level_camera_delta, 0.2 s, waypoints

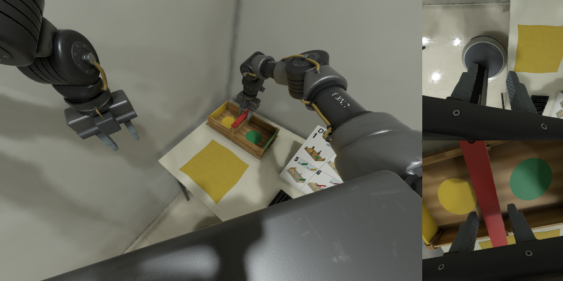R 182 616 604, 0 100 0, 75 0 -66, 44. L -221 326 230, 0 100 0, 82 0 57, 44. Head -16 55. Camera 753, 0 82 58, 100 0 0

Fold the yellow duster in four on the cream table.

R501481499500500500500 L500500500
